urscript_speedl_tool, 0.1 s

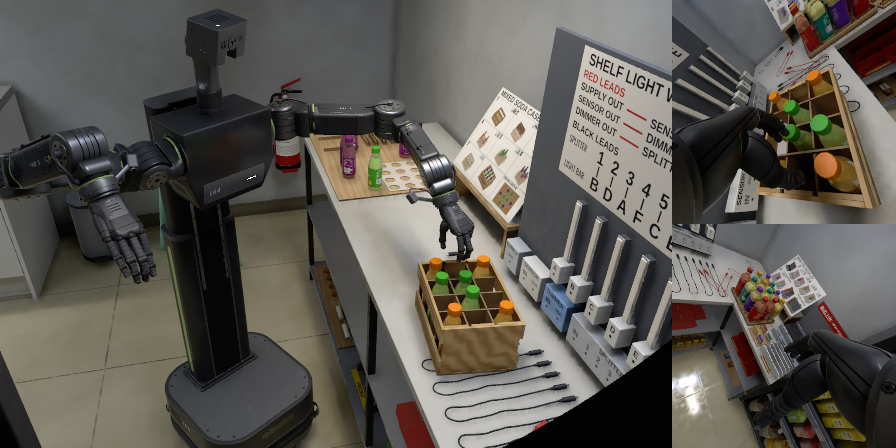R -342 555 791, 0 100 0, 68 0 -73, 81, tips 13 -10 103, 18 89 104, 3 90 105, -11 90 102, -24 88 86. L 279 800 1168, 0 100 0, -55 0 84, 50, tips 12 -8 104, 20 -70 105, 5 -71 105, -8 -33 56, -18 -33 50. Base. Camera 1806, 0 52 85, 100 1 0

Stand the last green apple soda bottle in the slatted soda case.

speedl(in_tool([0.000, 0.000, 0.000, 0.00, 0.00, 0.00]), a=5) # right
rq_move(0) # right
set_thumb([0.000, 0.000, 0.000]) # right
set_index([0.000, 0.000, 0.000]) # right
set_middle([0.000, 0.000, 0.000]) # right
set_ring([0.000, 0.000, 0.000]) # right
set_little([0.000, 0.000, 0.000]) # right
speedl(in_tool([0.000, 0.000, 0.000, 0.00, 0.00, 0.00]), a=5) # left
rq_move(98) # left
set_thumb([0.000, 0.000, 0.000]) # left
set_index([0.000, 0.000, 0.000]) # left
set_middle([0.000, 0.000, 0.000]) # left
set_ring([0.000, 0.000, 0.000]) # left
set_little([0.000, 0.000, 0.000]) # left
set_base([-0.037, -0.004, 0.35])
